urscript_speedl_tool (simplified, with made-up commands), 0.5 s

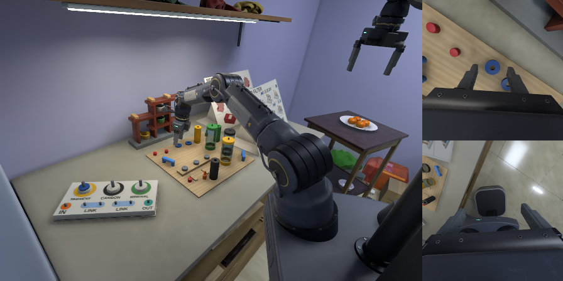R 541 117 750, 0 100 0, 99 0 -13, 110. L -119 560 941, -13 99 3, 27 0 96, 57. Base. Camera 603, 4 50 86, 100 -8 0

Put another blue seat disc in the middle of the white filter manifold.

right: speedl(in_tool([0.000, 0.000, 0.000, 0.00, 0.00, 0.00]), a=5)
right: rq_move(0)
left: speedl(in_tool([-0.007, 0.000, 0.041, -0.02, 0.01, 0.01]), a=5)
left: rq_move(124)
set_base([0.000, 0.000, 0.000])
